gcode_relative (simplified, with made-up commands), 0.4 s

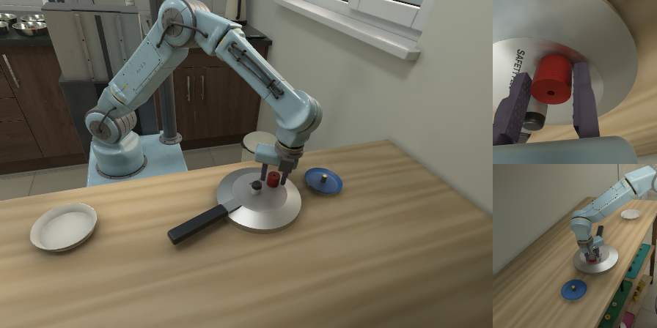R 448 401 54, 0 -1 -100, 53 85 -1, 41. Camera 880 90 509, -70 34 -63, 35 93 10

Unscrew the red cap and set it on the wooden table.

G91 G1 X7.9 Y-14.3 Z0.2 A0.0 B-0.4 C-49.6 S40.7
